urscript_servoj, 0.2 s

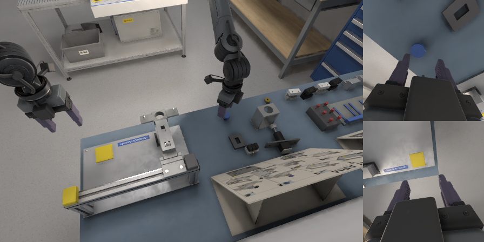R joints -19 47 -10 119 -83 -51 112, 226 -318 1046, 0 1 -100, 0 -100 -1, 63. L joints -31 -2 -3 94 7 -63 34, 198 222 877, 0 0 -100, 62 -79 0, 57. Torso joints 738. Base. Camera 625 -77 1500, -56 15 -82, 28 96 -2
servoj([-0.3385, 0.8155, -0.1752, 2.0842, -1.4473, -0.8954, 1.9549]) # right
rq_move(83) # right
servoj([-0.5448, -0.0306, -0.0562, 1.6487, 0.1147, -1.1074, 0.5931]) # left
rq_move(101) # left
set_torso([0.738])
set_base([0.000, 0.000, 0.0000])

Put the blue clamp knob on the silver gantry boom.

servoj([-0.3381, 0.8153, -0.1757, 2.0853, -1.4483, -0.8959, 1.9564]) # right
rq_move(81) # right
servoj([-0.5456, -0.0483, 0.0047, 1.6250, 0.0749, -1.0832, 0.6049]) # left
